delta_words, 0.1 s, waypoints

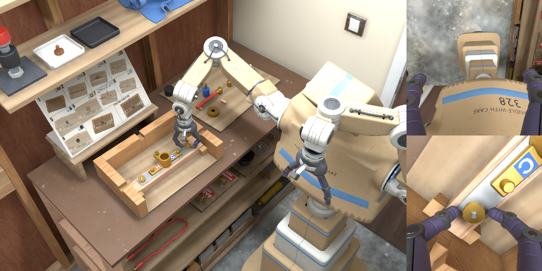R -125 1375 1208, 0 100 0, -100 0 10, 38, tips 0 -28 146, 0 27 146. L 256 1051 748, 0 100 0, -72 0 70, 126, tips 0 75 146, 0 -74 147. Base. Camera 1446, -3 74 68, 100 4 0

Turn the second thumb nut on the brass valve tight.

R right 0 open 1t500499500i500501500 L right 0 tipaway 0 B499500500
